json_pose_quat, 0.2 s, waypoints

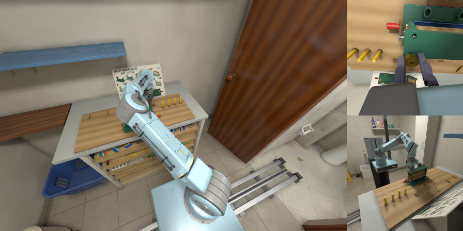R 680 88 1014, -1 0 -100, -29 96 0, 25. Base. Camera 16 156 1545, 65 -25 -72, -35 -94 0
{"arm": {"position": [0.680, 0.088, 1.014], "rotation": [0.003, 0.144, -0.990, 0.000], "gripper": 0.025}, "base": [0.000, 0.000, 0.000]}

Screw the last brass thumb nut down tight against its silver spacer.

{"arm": {"position": [0.673, 0.088, 1.016], "rotation": [0.001, -0.112, -0.994, 0.005], "gripper": 0.016}}
